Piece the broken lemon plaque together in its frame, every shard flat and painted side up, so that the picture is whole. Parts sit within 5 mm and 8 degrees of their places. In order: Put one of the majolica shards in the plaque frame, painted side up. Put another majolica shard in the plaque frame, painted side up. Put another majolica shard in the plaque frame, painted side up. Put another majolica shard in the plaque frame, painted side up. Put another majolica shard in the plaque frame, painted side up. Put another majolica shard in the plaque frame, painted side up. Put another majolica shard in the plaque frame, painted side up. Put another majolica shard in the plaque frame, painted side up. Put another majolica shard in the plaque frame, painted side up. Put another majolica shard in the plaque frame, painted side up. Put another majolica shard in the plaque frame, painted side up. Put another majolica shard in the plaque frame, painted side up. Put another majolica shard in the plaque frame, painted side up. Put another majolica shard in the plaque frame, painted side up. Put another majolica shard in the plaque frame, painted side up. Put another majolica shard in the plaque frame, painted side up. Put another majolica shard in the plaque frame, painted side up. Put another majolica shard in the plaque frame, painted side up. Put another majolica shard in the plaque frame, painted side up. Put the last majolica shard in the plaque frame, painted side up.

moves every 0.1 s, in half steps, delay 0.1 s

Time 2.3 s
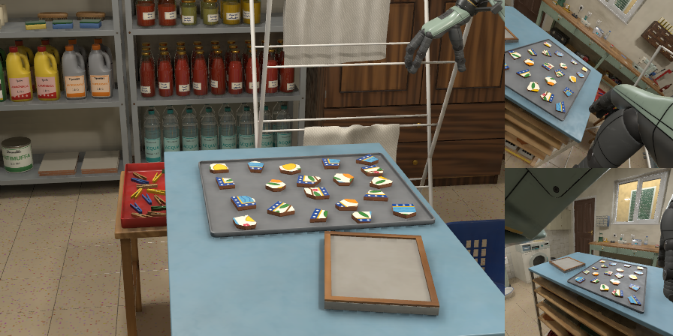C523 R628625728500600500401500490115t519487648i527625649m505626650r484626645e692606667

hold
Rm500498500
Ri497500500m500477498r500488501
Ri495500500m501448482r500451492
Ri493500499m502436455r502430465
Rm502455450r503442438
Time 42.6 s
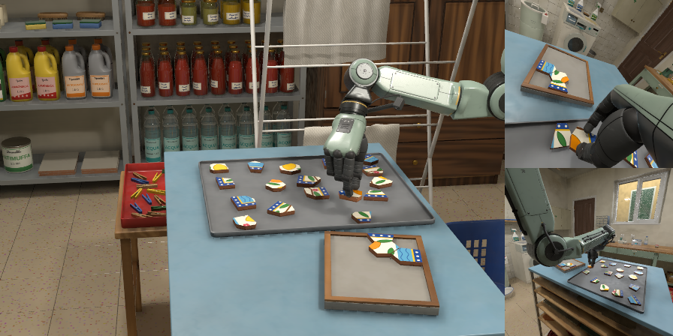C523 R561669622508600495447500415010t520535649i522575650m508553577r486551568e653622651

R501500452500556502500
R501502454500554502500
R503500458500550502500
R503500460500548502500
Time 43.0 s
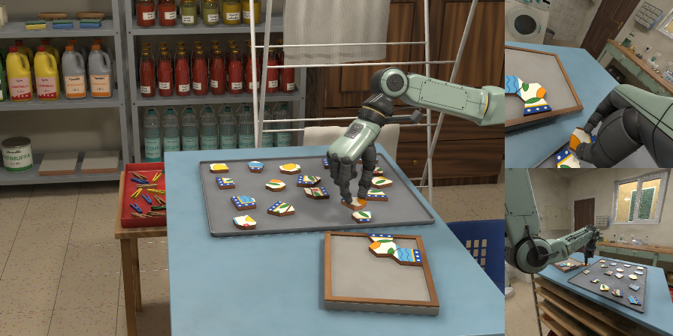C523 R561668612505600493416500446011t520535649i522575650m508554576r486552568e665624649

R501500458500546500500
R501500460500546500500
R501500460500546502500
R503502460500546500500
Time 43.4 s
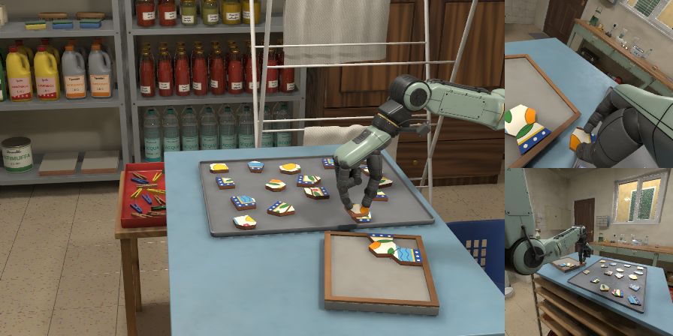C523 R561668603502600491402500479011t520535649i522575650m508554576r486552568e668624648

R501500458500546500500
R501498456500548500500
R501500456500550500500
R501504454500552500500
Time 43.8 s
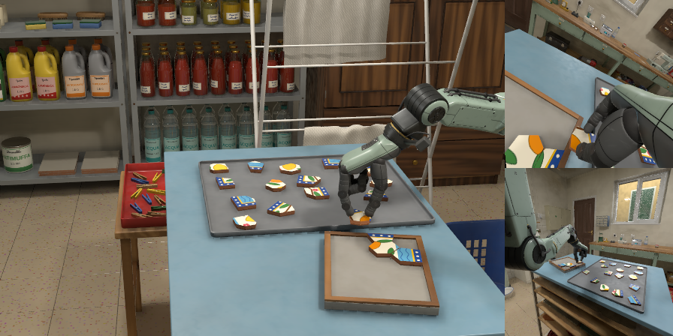C523 R562668593499600491401500515011t520535649i522575650m508554576r486552568e665624645

R501508454500554500500
R501510460500544500500
R501514474500530498500
R502512488500516498500
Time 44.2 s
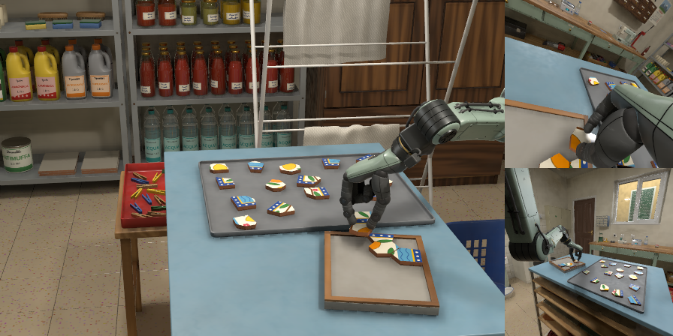C523 R562670584495600492414499550011t520535649i522575650m508554576r486552568e656622635

R500504496
hold
hold
R500500500498500500500
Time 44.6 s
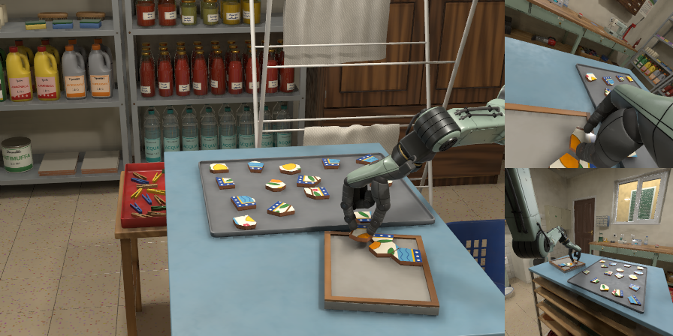C523 R562672582495600493418500557011t520535649i522575650m508554576r486552568e654621632

R502504500494500502500
R502506502492502504500
R502510502
R502512502498500502500
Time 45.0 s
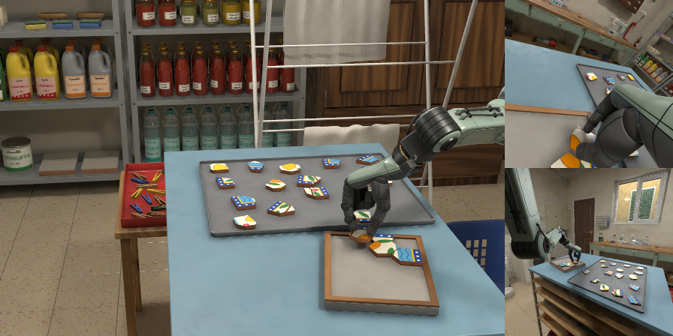C523 R562672582494599489418501557011t520535649i522575650m508554576r486552568e656621633

R500512500
R500510500
R502508500
R504506502
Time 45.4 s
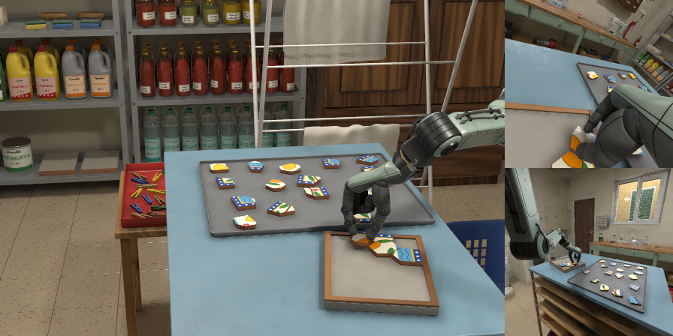C523 R562675582493599489418501557011t520535649i522575650m508554576r486552568e656622634

R506502502
R506502500
hold
R500500500
